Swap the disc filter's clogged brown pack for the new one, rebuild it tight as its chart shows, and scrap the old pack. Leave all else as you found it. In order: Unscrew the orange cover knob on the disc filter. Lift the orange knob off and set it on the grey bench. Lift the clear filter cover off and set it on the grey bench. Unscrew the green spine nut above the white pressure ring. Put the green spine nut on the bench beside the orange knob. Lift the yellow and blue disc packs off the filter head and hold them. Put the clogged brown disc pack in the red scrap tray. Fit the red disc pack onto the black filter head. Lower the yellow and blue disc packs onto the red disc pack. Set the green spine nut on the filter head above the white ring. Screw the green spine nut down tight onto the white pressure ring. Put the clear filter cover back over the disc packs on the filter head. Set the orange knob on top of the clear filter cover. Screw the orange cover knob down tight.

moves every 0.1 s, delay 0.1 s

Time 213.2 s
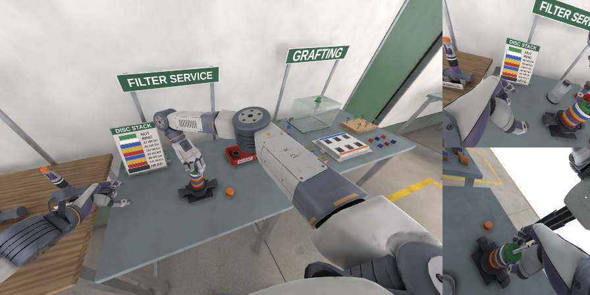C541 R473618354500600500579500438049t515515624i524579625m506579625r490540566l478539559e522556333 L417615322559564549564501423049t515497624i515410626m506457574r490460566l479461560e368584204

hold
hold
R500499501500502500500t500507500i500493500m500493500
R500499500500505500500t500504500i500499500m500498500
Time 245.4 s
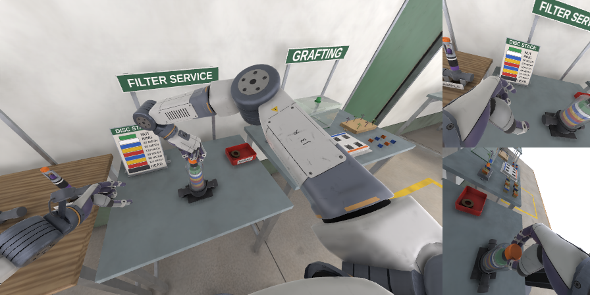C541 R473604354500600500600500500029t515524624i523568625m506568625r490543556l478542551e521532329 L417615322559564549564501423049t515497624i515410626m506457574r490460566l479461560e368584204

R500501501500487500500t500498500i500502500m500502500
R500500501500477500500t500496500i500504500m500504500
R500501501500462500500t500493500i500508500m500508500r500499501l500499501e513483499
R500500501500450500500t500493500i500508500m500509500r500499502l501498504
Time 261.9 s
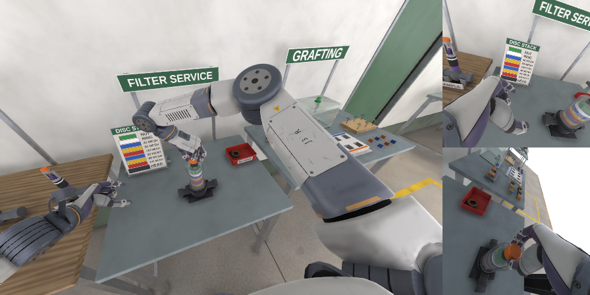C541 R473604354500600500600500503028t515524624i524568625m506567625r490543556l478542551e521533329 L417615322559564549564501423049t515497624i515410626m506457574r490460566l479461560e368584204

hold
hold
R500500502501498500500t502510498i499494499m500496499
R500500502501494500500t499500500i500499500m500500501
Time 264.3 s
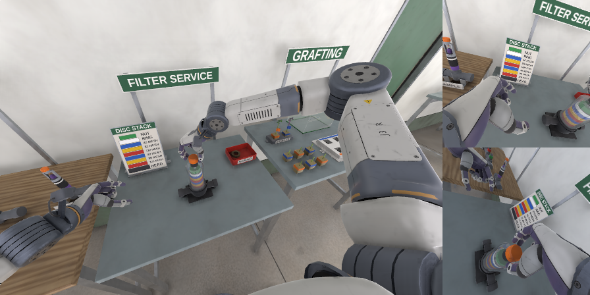C541 R473604354500600500405500530046t515516624i524577626m506577626r490540566l479540560e574533333 L417615322559564549564501423049t515497624i515410626m506457574r490460566l479461560e368584204

R501501501500454500500e491557509
R501501500500448500500
R500500499500443500500
R499500500500440501500
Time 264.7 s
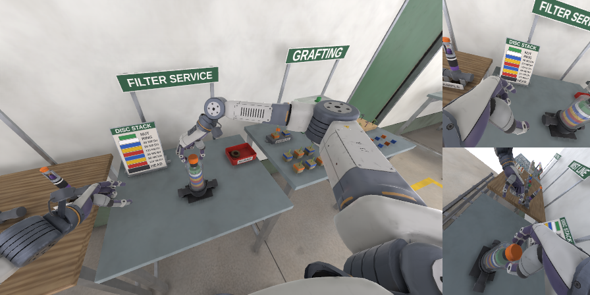C541 R473604354501600500404501471046t515516624i524577626m506577626r490540566l479540560e572554337 L417615322559564549564501423049t515497624i515410626m506457574r490460566l479461560e368584204

R498500500500440500500e443505505
R499500500500439500500e437496502
R499499500501440500500
R500499500501439500500e437490494 Le500499500
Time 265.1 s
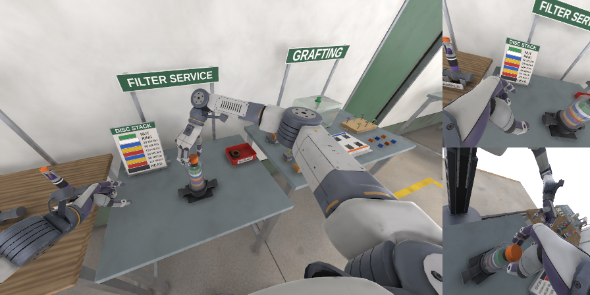C541 R473604354500600499451499413046t515516624i524577626m506577626r490540566l479540560e552558339 L417615322559564549564501423049t515497624i515410626m506457574r490460566l479461560e368584204

R500500500501440499500e441487490
R500499501502440499500e447475488
R500499501502441499500e454465486
R500499501502441499500e464461484
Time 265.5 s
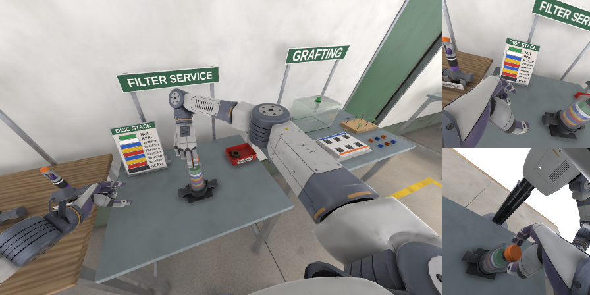C541 R473604354499600499527499404046t515516624i524577626m506577626r490540566l479540560e531553336 L417615322559564549564501423049t515497624i515410626m506457574r490460566l479461560e368584204

R501499501501446499500e474469487
R501500500501464499500
R501500501500484499500
hold
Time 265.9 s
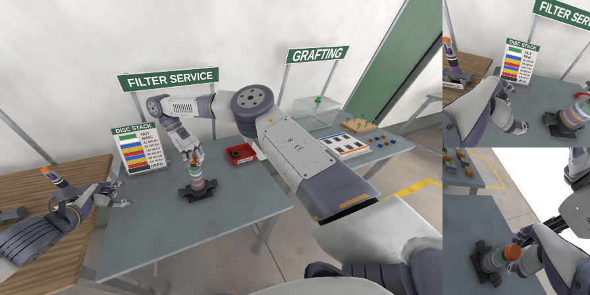C541 R473604354500600500581500441046t515516624i524577626m506577626r490540566l479540560e521542331 L417615322559564549564501423049t515497624i515410626m506457574r490460566l479461560e368584205

R500500501500500500500
Rt500501500i500498500m500498500
R499500499500502500500t500512500i500489500m500488500
R500500500500503500500t500510499i499494499m500495499r500500499l500500499
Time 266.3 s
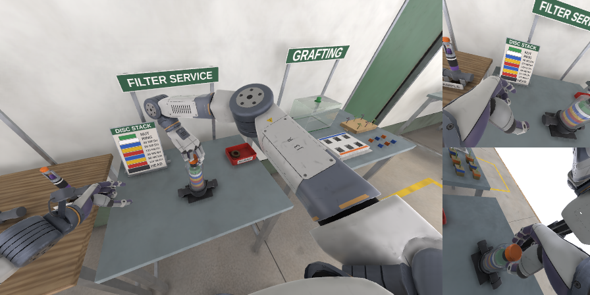C541 R473604354500600500583500444046t515516624i524577626m506577626r490540566l479540560e520542331 L417615322559564549564501423049t515497624i515410626m506457574r490460566l479461560e368584204

R500500501500510500500t500504500i500495500m500495500r499500500l500499500
R500500501500518500500t500504499i499496499m500497499
R501500500500532500500t502517496i499489498m500490497r500500498l500500498
R501500500501545501500t503530490i498484495m499485494r500500497e518505509
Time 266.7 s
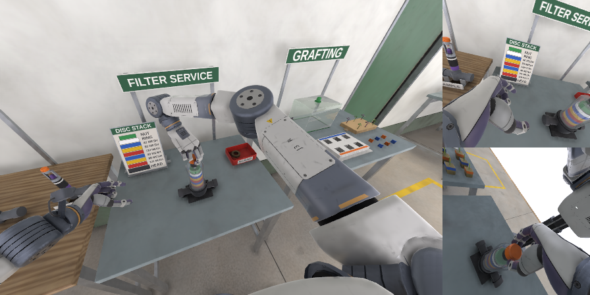C541 R473604354500600500576500434032t515523624i524570626m506570625r490540566l479539560e521543331 L417615322559564549564501423049t515497624i515410626m506457574r490460566l479461560e368584204

R501500500500555501500t504534487i498482494m499484493l501500497
R500500500500559500500i498483495m499485495r500500497l501501497e540499511
R501500500500560500500t505532488m500486495r500500497
R501500500500561500500t505530490i497484496m500487496l500500498
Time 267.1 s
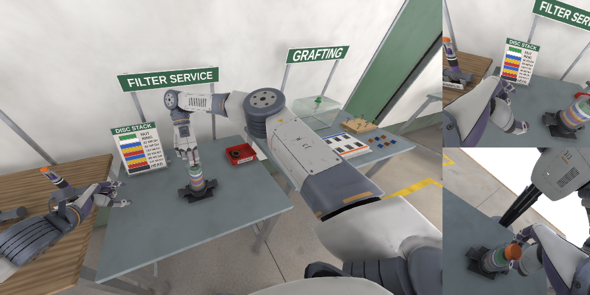C541 R473604354501600501511501401027t514525624i524568625m506567625r490540562l479540556e535544336 L417615322559564549564500423049t515497624i515410626m506457574r490460566l479461560e368584204

R501500499500560501500t505527491i497485496m500488496r500500497l500500498
R501500499500561501500t505524493i498487497m500489497l500500498
R500500499500560501500t505520494i499489497m500491497r500501497l500501498
R500500499500560501500t505517496i499491498m500493498l500501498e552479493
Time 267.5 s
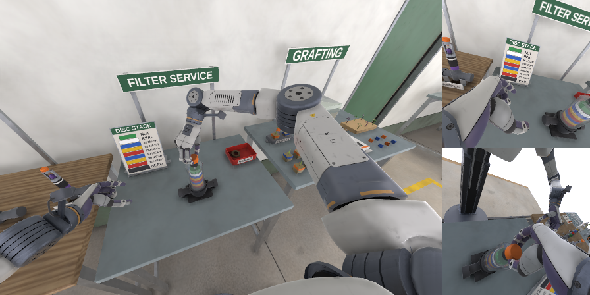C541 R473604355501600500445501416028t514525624i524568625m506567625r490540559l479540554e552543338 L417615322559564549564501423049t515497624i515410626m506457574r490460566l479461560e368584204

R500500499500559501500t504514497i498492498m500494498r500501498l500501498
R500500498501557500500t504513497m500495498r500501499e528457485
R500500498501550500500t503514497r500501499l500501499e510450483
R500500498501540501500t504517496i499491498m500494498r500501499
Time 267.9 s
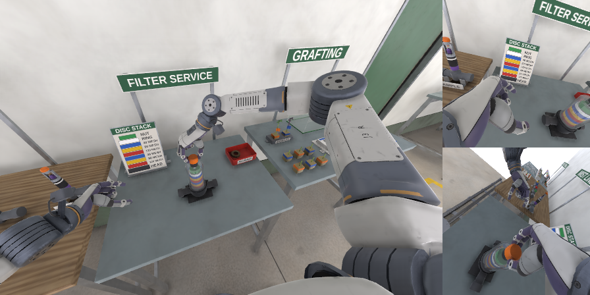C541 R473604355501600500402501478029t515524624i524568626m506567625r490541557l478541552e568534335 L417615322559564549564501423049t515497624i515410626m506457574r490460566l479461560e368584204

R500500498500532501500t504520495i499490498m500493498r500501499
R500501498500527500500t504521494i499490497m499492497r499501499e470448478
R500500498500526499500e462449475
R500500498501524499500t505519495e469462479
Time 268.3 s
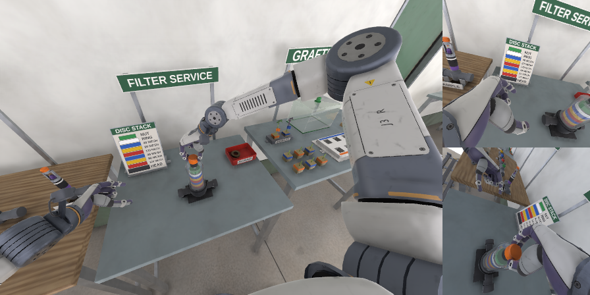C541 R473604355500600499403500524029t514524624i524568626m506567625r490542556l478542551e564515328 L417615322559564549564501423049t515497624i515410626m506457574r490460566l479461560e368584204

R500500498501521499500t505521494r500501500e481479487
R500500498501519500500t505522494i498489497e488489493
R500500499500518500500t505523493m500491497e491493495
R499500498500518500500i498488497e495498499
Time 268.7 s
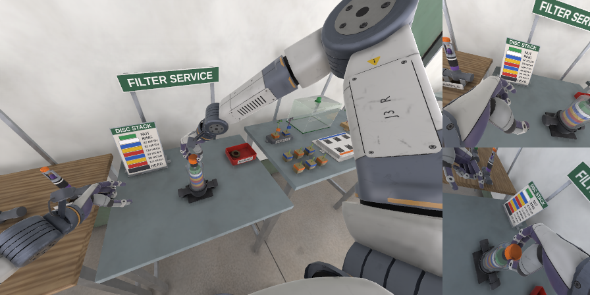C541 R473604355500600499414500551028t515524624i524568625m505567625r490543556l478542551e556505322 L417615322559564549564501423049t515497624i515410626m506457574r490460566l479461560e368584204

R499500498500518499500e500504503
R499500498501523499500e505513509
R499501499501537500500e503525517
R499500499501550500500e495535522
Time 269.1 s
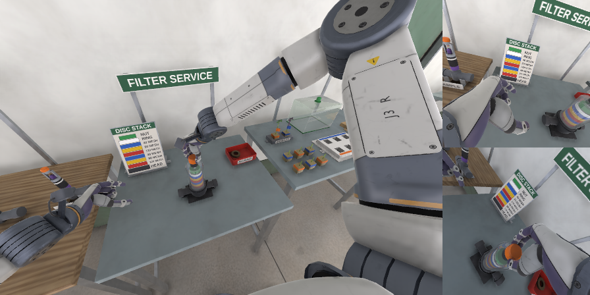C541 R473604355500600499430501571028t515525624i523568625m505567625r490543556l478542551e556506323 L417615322559564549564501423049t515497624i515410626m506457574r490460566l479461560e368584204

R499500499500558500500e481536521
R498500500500560499500t504521494
R498500500500561499500
R498500499501560499500
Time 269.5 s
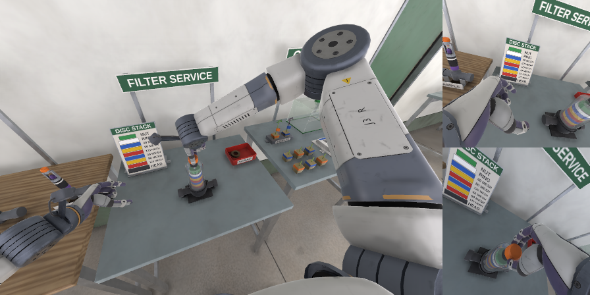C541 R473604355499600499492501600028t515524624i523568625m505567625r490543556l478542551e550518330 L417615322559564549564501423049t515497624i515410626m506457574r490460566l479461560e368584204

R498500500500560499500t504521494i499489497m501493497
R499500500500560499500
R499500500500560499500
R499500500500560499500t504520495m500492498
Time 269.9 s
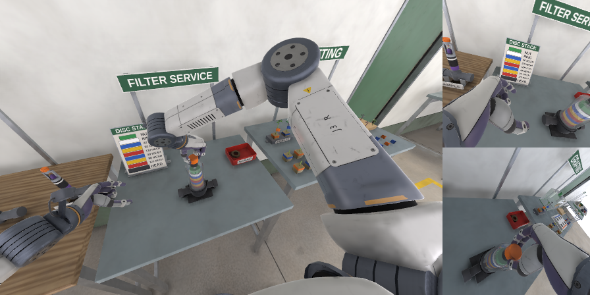C541 R473604355499600500565501576028t514524624i524568625m506567625r490543556l478542551e533523330 L417615322559564549564501423049t515497624i515410626m506457574r490460566l479461560e368584204

R499500501500560499500e471524498
R499500501500552500500
R499500501500533500500t505519495
Ri498490497m500492497
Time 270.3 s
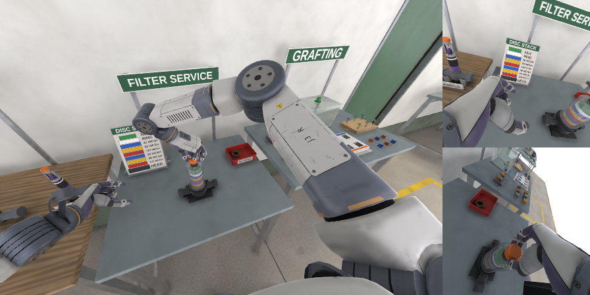C541 R473604354500600501599500511028t514524624i524568625m506567625r490543556l478542551e522531329 L417615322559564549564501423049t515497624i515410626m506457574r490460566l479461560e368584204

Rt505518495
Rm500493497
Rt503516496i499491498m500494498
R500500501500498500500t501507499i500496499m500497499
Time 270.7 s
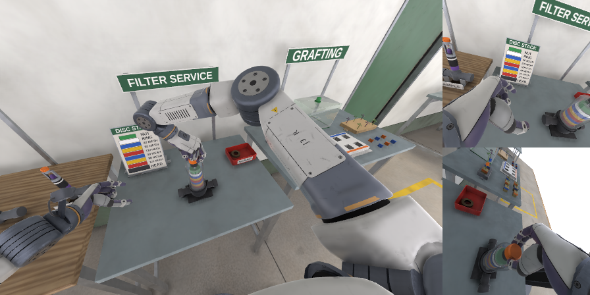C541 R473604354500600500600500499029t516524624i523568625m506567625r490543556l478542551e521533329 L417615322559564549564501423049t515497624i515410626m506457574r490460566l479461560e368584205

R500500501500495500500t500499500i500501500m500501500
R500500501500488500500t500497500i500503500m500503500
R500500501500480500500t500495500i500505500m500505500
R500500501500465500500t500493500i500508500m500509500r500498503l501498502e511484499
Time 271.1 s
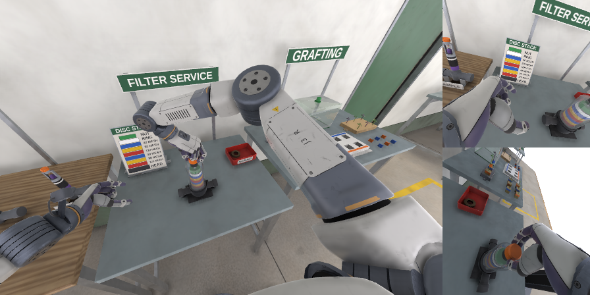C541 R473604354500600500600500505032t515522624i524570625m506569625r490543556l478542551e522532329 L417615322559564549564501423049t515497624i515410626m506457574r490460566l479461560e368584204

R500500500500452500500t500495500i500506500m500509500r500499503l500499502
R500499500500443500500i500503500m500506500r500498507l501498506
R500500499500441500500m500501500r500500504l500500504e537488507
R500500500500441500500r500499503l500499502
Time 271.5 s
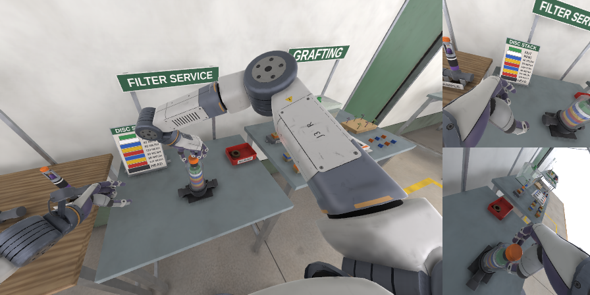C541 R473604355499600500582500558046t515517624i524577625m506578625r490542559l478540554e529526329 L417615322559564549564501423049t515497624i515410626m506457574r490460566l479461560e368584204

R500500500500441500500r500500502l500500502
R500500500500440500500r500500502
R501500500500440500500r500500502
R501500500500441500500r500500502l501500502e554503501
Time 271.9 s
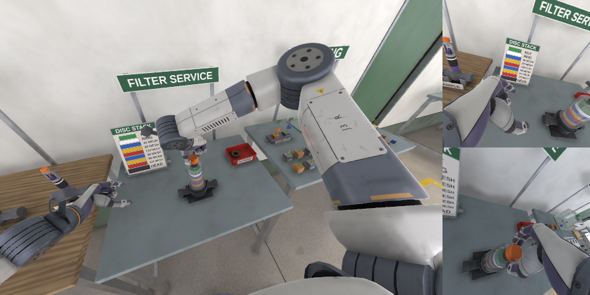C541 R473605354500600499517501598046t515516624i524577625m506578625r490541563l478540557e546524332 L417615322559564549564501423049t515497624i515410626m506457574r490460566l479461560e368584204

R501500500500441500500
R500500500500446501500
R500500501500451501500r500499501e536509498
R500500501499456501500
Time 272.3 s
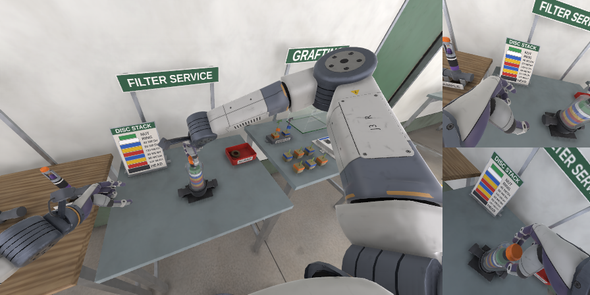C541 R473604354501600500445501583046t515516624i524577625m506578625r490541565l479540559e565526333 L417615322559564549564501423049t515497624i515410626m506457574r490460566l479461560e368584204

R500500502500460501500
R500500502500463501500
R500500502500464500500e513531506
R500500501500462500500e511549509
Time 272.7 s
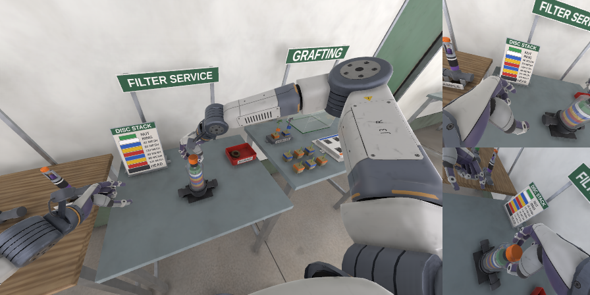C541 R473604354500600500409500543046t515516624i524577625m506578625r490540566l479540559e573530332 L417615322559564549564501423049t515497624i515410626m506457574r490460566l479461560e368584204

R500501500500458500500e504556510
R501501500500455500500
R500500500500450500500
R500500500500445500500
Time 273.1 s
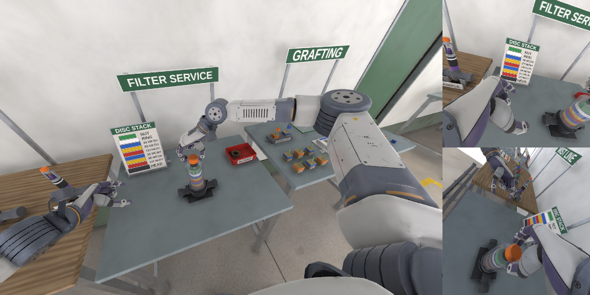C541 R473604354501600500400501492046t515516624i524577625m506578625r490540566l479540559e574547336 L417615322559564549564501423049t515497624i515410626m506457574r490460566l479461560e368584204

R499500500500442500500e455519508
R499501500500440500500
R499501500500439500500e440503504
R500501500500439500500
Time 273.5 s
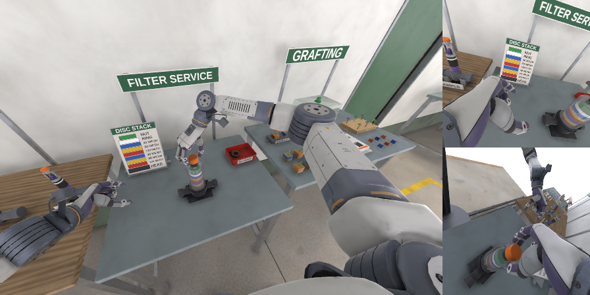C541 R473604354500600500438500421046t515516624i524577625m506578625r490540566l479540559e554556339 L417615322559564549564501423049t515497624i515410626m506457574r490460566l479461560e368584204

R500499500501439500500
R500499500501440499500e439492491
R500500500501441499500e445485489
R500499500502441499500e453472487
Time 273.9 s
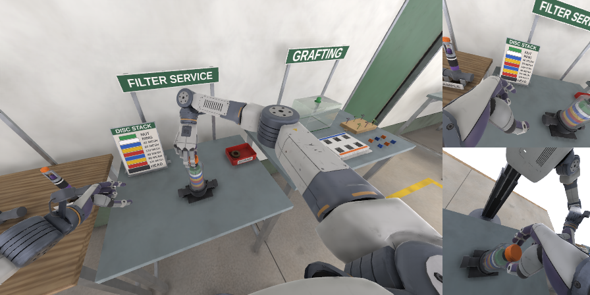C541 R473605354499600499502499400046t515516624i524577625m506578625r490540566l479540559e537556337 L417615322559564549564501423049t515497624i515410626m506457574r490460566l479461560e368584204

R500499501502441499500e461464485
R501499501502442499500e471464486
R501499501501458499500
R501500501500478499500
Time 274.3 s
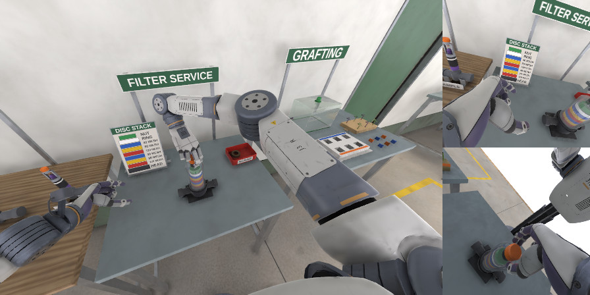C541 R473604354499600500570500429046t515516624i524577625m506578625r490540566l479540559e522544332 L417615322559564549564501423049t515497624i515410626m506457574r490460566l479461560e368584204

hold
hold
hold
R499500499501502500500t500509500i500490500m500491500
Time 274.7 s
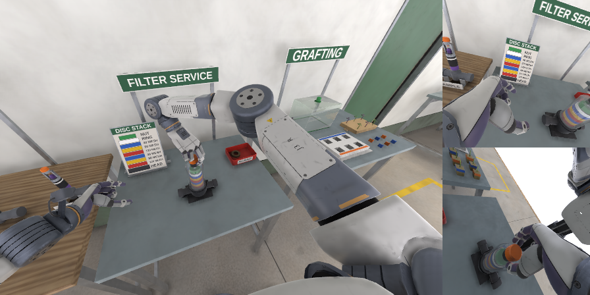C541 R473604354500600500583500444046t515516624i524577625m506578625r490540566l479540559e520542331 L417615322559564549564501423049t515497624i515410626m506457574r490460566l479461560e368584204

R499500499501506500500t500504500i500498500m500499500
R500500500500513500500t501515498i499493499m500493499r500500498l500500499
R501500501500523500500t500504500i500494500m500495500r500501500l500499500
R501500501500539500500t499498500i500495500m500496500r500500501e514506505
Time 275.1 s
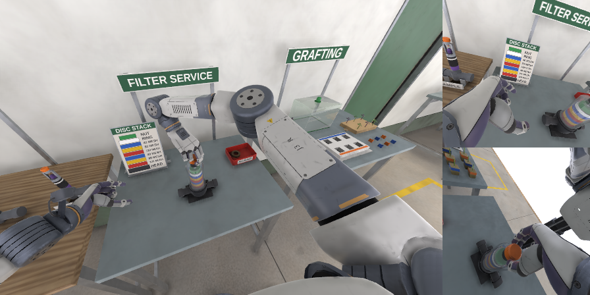C541 R473604354500600500578500438035t516523624i524572625m506574625r490540566l479540559e521543331 L417615322559564549564501423049t515497624i515410626m506457574r490460566l479461560e368584204

R501500500500553500500i500501500m500496500r500500501
R501501500500562501500t502508499i499496499e537502513
R501501501500564501500t503524494i499490497m500491497r500500497l500501498
R501500501500564500500t505535488i498484495m500486494l501500497
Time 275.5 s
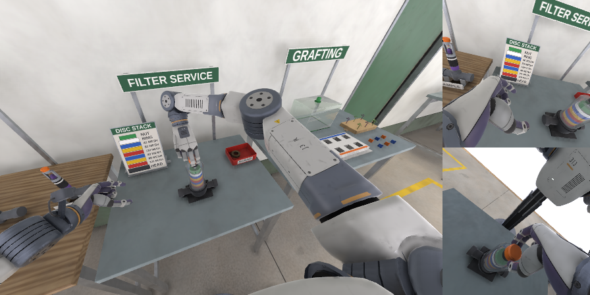C541 R473604354500600501519501402032t514522624i524569625m506568625r490540566l479539559e533545336 L417615322559564549564501423049t515497624i515410626m506457574r490460566l479461560e368584204

R500500500500563500500t505535487i498483495m500484494r500500497l501501497
R500500500500564501500t505533488r500500497l501501497
R500499499500564501500r500500497
R500499499500565501500t504530489i498485496m499485494r500500497l500500498e560480493
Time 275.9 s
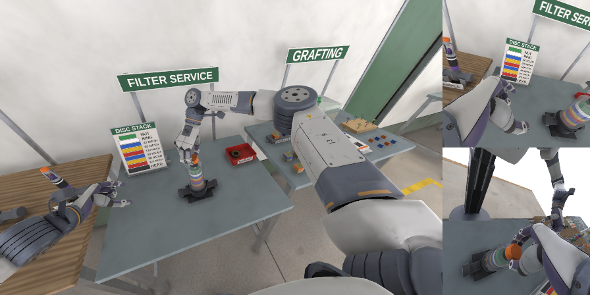C541 R473605355502600501450501413028t514525624i524568625m507568625r490540563l479540556e550544338 L417615322559564549564501423049t515497624i515410626m506457574r490460566l479461560e368584204

R500500499500563501500t504528491i498486497m499487495r500500497l500500498
R500499499501558501500t504525492i498488497m499488496l500500498e531458485
R499500499501553501500t504523493m499489496r500501497l500501498
R499500499500545501500t504519495i498490498m499491497l500501498e491440480
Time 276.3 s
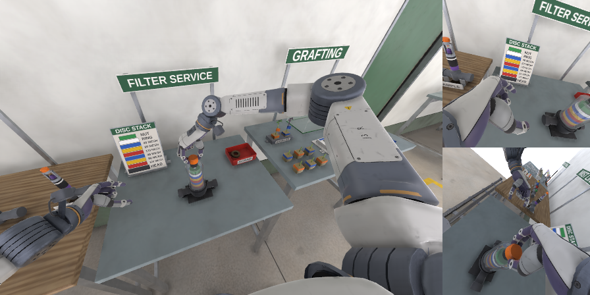C541 R473605355501600500403501478029t514525624i525568625m506569625r490540559l479540553e568535335 L417615322559564549564501423049t515497624i515410626m506457574r490460566l479461560e368584204

R499500499500534501500i498491498m500491497
R499500499500524500500t504519495r500501499l500501499
R499500499501520499500m500492497
R500500499501519499500e471466481
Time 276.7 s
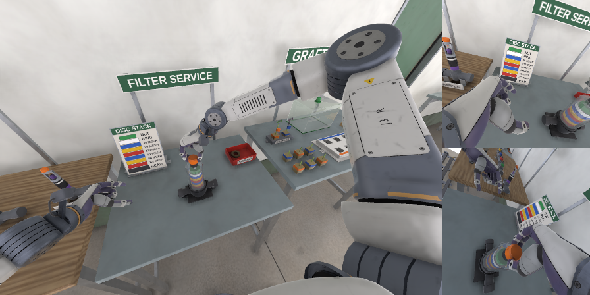C541 R473605355500600499403500525029t514524624i524568626m506568625r490541557l478541551e564515328 L417615322559564549564501423049t515497624i515410626m506457574r490460566l479461560e368584204

R500500499500519499500t504521494m500491497r499501499e480478486
R500500499500519500500t504522494i499490497m500490497e489489493
R500500499500521500500r499501499e489491494
R500500499500524499500i498489497e493496498
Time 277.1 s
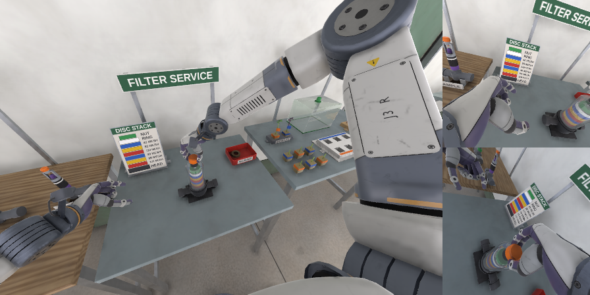C541 R473605354500600499414500551029t514524624i524568625m506569625r490542556l478542551e555505322 L417615322559564549564501423049t515497624i515410626m506457574r490460566l479461560e368584204

R499500499500526499500m500489496e499506504
R499500499501527499500e504514510
R499500500501529500500e502518512
R499500500501540500500e496526517
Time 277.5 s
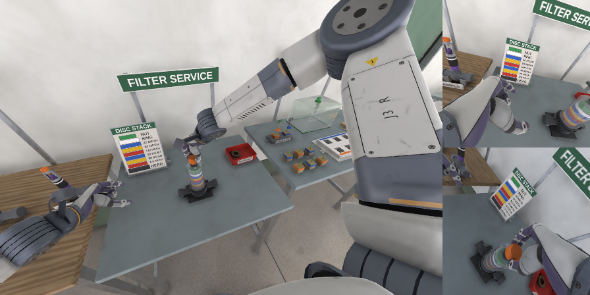C541 R473605354500600499432501574029t514525624i524569625m506569625r489543556l478542551e556507323 L417615322559564549564501423049t515497624i515410626m506457574r490460566l479461560e368584204

R499500500500553499500e481528517
R499500500500561499500
R499500500500564499500e453517506
R499499500501565499500t506523493e455529509
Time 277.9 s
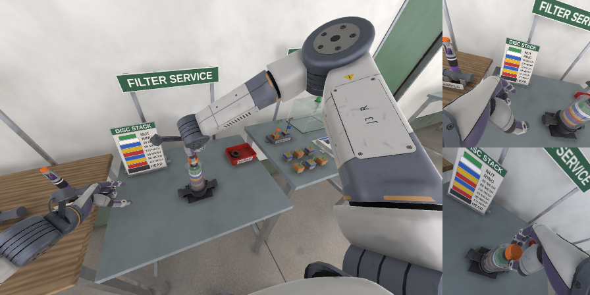C541 R473605355499600499487501599029t513524624i524568625m507568625r489543556l478542551e550515329 L417615322559564549564501423049t515497624i515410626m506457574r490460566l479461560e368584204

R500500499500563499500
R501500499500556499500t513522494i498491497
R501499498500549499500t516521495i498491498
R499499500500540499500
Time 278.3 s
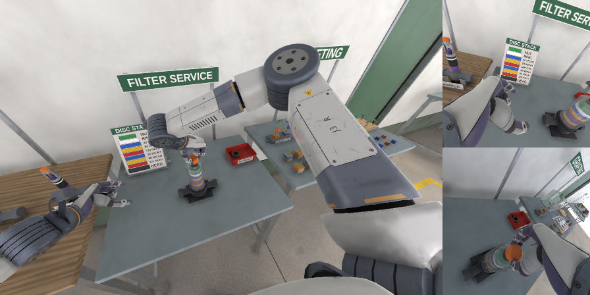C541 R473605354499600500568500574026t506526623i524567625m507567625r489543556l478542551e531526331 L417615322559564549564501423049t515497624i515410626m506457574r490460566l479461560e368584204

R498499500499534499500t517519495m499491497e478508496
R498499501499527500500t516517495m499492497
R499499501500520500500t516516496
R499499501500512500500t515515496i498491497m499493497
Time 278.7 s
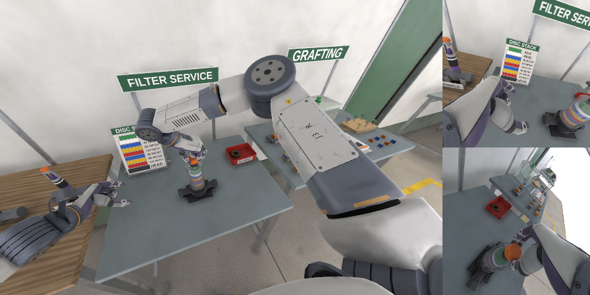C541 R473605354500600500590500544026t508527623i524568626m507567625r489543556l478542551e526528330 L417615322559564549564501423049t515497624i515410626m506457574r490460566l479461560e368584204

Rt515514497
Rt515513497
Rt515514497i497491498
Rt516516496i497490497
R499499502500506500500m499492497
